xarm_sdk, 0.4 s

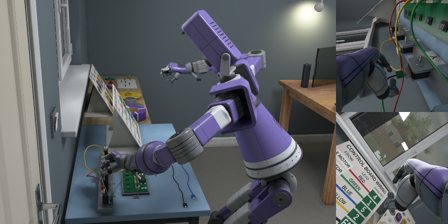R 468 -424 335, 71 -7 -70, 65 44 62, 14, tips 17 27 106, 17 67 108, 7 43 74, -10 40 66. L 567 267 105, 85 22 -48, -31 94 -13, 10, tips 17 -29 106, 18 -65 108, 6 -43 74, -10 -40 66. Base. Camera 0 1576 843, 20 -92 -32, -97 -22 3
right.set_servo_cartesian([467.6, -424.0, 334.7, 138.5, 21.3, 106.4])
right.set_gripper_position(123)
right.move_thumb(17.5, 26.6, 106.4)
right.move_index(17.2, 67.5, 107.8)
right.move_middle(6.6, 43.4, 74.3)
right.move_ring(-9.9, 40.5, 66.2)
left.set_servo_cartesian([566.6, 267.3, 105.4, -164.8, 60.5, -148.5])
left.set_gripper_position(89)
left.move_thumb(17.4, -29.1, 106.4)
left.move_index(17.8, -65.1, 108.1)
left.move_middle(6.0, -43.1, 73.9)
left.move_ring(-10.0, -40.2, 65.6)
base.move(0.0, 0.0, 0.0)

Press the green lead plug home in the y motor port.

right.set_servo_cartesian([467.4, -424.0, 334.4, 138.5, 21.3, 106.4])
right.set_gripper_position(124)
right.move_thumb(16.8, 26.2, 106.7)
right.move_index(17.1, 68.1, 107.5)
right.move_middle(6.6, 43.5, 74.4)
right.move_ring(-9.9, 40.6, 66.2)
left.set_servo_cartesian([563.0, 269.6, 104.4, -164.8, 60.5, -148.5])
left.set_gripper_position(16)
left.move_thumb(17.4, -34.1, 106.4)
left.move_index(18.8, -57.8, 108.2)
left.move_middle(5.7, -43.1, 74.2)
left.move_ring(-9.9, -40.2, 65.9)
